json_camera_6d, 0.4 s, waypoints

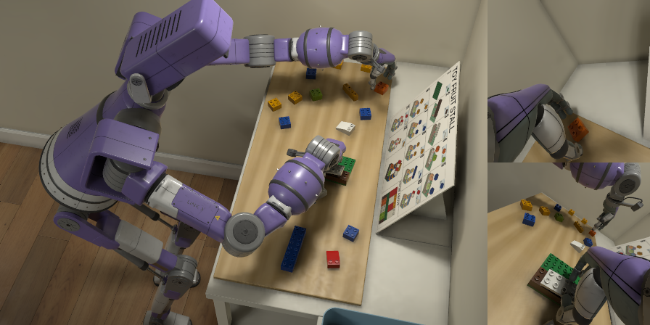R 233 15 1813, 6 62 79, 39 -74 55, 16, tips 18 25 107, 17 66 108, 7 45 63, -11 43 56. L 421 -253 1993, 4 62 78, -74 54 -39, 54, tips 15 -12 124, 24 -81 125, 6 -81 125, -10 -40 66. Base. Camera 1498, -5 -61 -79
{"right": {"position": [0.233, 0.015, 1.813], "rotation": [-0.918, -0.273, 0.287, 0.391, -0.740, 0.548], "gripper": 0.016, "thumb": [0.018, 0.025, 0.107], "index": [0.017, 0.066, 0.108], "middle": [0.007, 0.045, 0.063], "ring": [-0.011, 0.043, 0.056]}, "left": {"position": [0.421, -0.253, 1.993], "rotation": [0.666, 0.566, -0.486, -0.744, 0.543, -0.388], "gripper": 0.054, "thumb": [0.015, -0.012, 0.124], "index": [0.024, -0.081, 0.125], "middle": [0.006, -0.081, 0.125], "ring": [-0.010, -0.040, 0.066]}, "base": [0.000, 0.000, 0.000]}

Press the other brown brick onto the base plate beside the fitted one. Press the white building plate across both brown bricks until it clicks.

{"right": {"position": [0.233, 0.016, 1.814], "rotation": [-0.922, -0.267, 0.282, 0.383, -0.742, 0.550], "gripper": 0.001, "thumb": [0.018, 0.030, 0.105], "index": [0.018, 0.059, 0.105], "middle": [0.007, 0.045, 0.063], "ring": [-0.010, 0.042, 0.056]}, "left": {"position": [0.427, -0.255, 2.002], "rotation": [0.776, 0.475, -0.414, -0.629, 0.631, -0.455], "gripper": 0.055, "thumb": [0.015, -0.012, 0.124], "index": [0.024, -0.081, 0.125], "middle": [0.006, -0.082, 0.126], "ring": [-0.010, -0.040, 0.065]}, "base": [0.000, 0.000, 0.000]}
